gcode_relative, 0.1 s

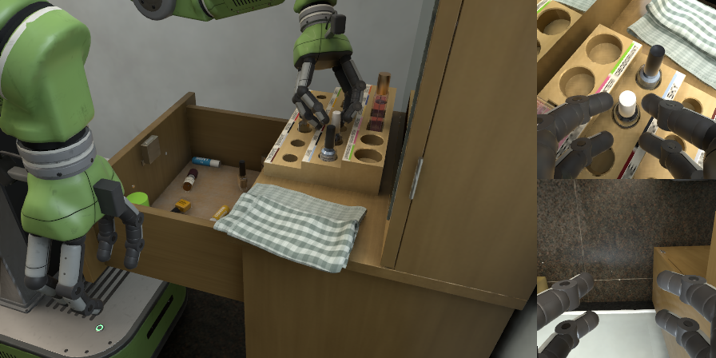R 451 -363 207, 0 0 -100, 0 100 0, 50, tips 18 -33 147, 18 33 147, -18 33 147, -18 -33 147. L 637 11 251, 33 -55 -77, -86 -51 0, 22, tips 18 19 147, 18 -19 147, -18 -19 147, -18 19 146. Base. Camera 725 -613 564, -24 78 -57, 95 30 1

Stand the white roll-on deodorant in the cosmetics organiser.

T1 G91 G1 X0.0 Y0.0 Z0.0 A0.0 B0.0 C0.0 S50.3
T2 G91 G1 X-2.0 Y2.7 Z4.1 A0.0 B0.0 C0.0 S24.0
T2 M100 (thumb) 0.0 2.2 0.0
T2 M100 (index) 0.0 -1.6 0.0
T2 M100 (middle) 0.0 -3.4 0.0
T2 M100 (ring) 0.0 2.4 0.5
